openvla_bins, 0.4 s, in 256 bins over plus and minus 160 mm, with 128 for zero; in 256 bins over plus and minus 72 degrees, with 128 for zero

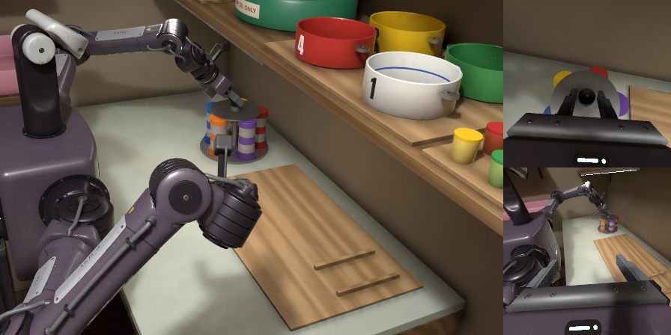R -77 32 940, -24 -15 96, 97 -7 23, 110. L -47 -200 1680, 56 46 69, 53 44 -72, 39. Base. Camera 827, 5 -87 -50

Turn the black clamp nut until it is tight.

129 129 127 128 128 128 255 129 128 126 131 94 108 65 128 128 128
